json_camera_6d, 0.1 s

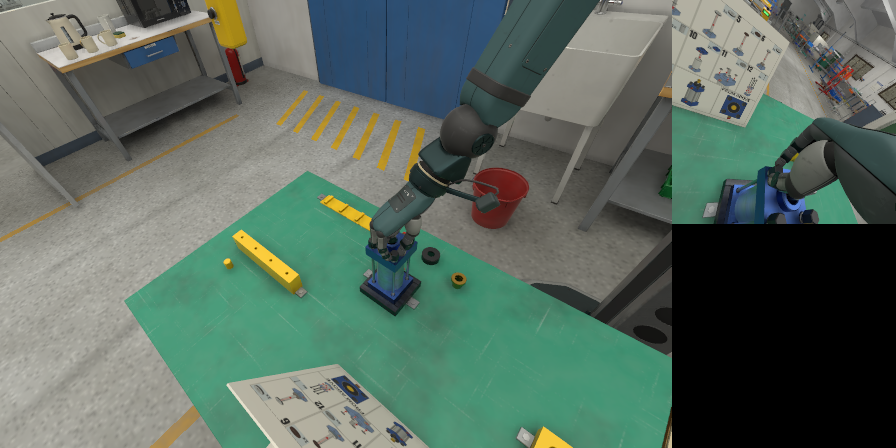R 106 51 577, 11 68 72, -95 27 -12, 3, tips 15 33 124, 17 59 126, 7 44 71. Base. Camera 645, -11 -68 -72
{"arm": {"position": [0.106, 0.051, 0.577], "rotation": [0.277, 0.678, -0.681, -0.955, 0.273, -0.116], "gripper": 0.003, "thumb": [0.015, 0.033, 0.124], "index": [0.017, 0.059, 0.126], "middle": [0.007, 0.044, 0.071]}, "base": [0.000, 0.000, 0.000]}

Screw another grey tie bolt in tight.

{"arm": {"position": [0.106, 0.051, 0.578], "rotation": [0.276, 0.679, -0.680, -0.955, 0.273, -0.115], "gripper": 0.009, "thumb": [0.015, 0.029, 0.123], "index": [0.016, 0.063, 0.125], "middle": [0.007, 0.044, 0.070]}, "base": [0.000, 0.000, 0.000]}
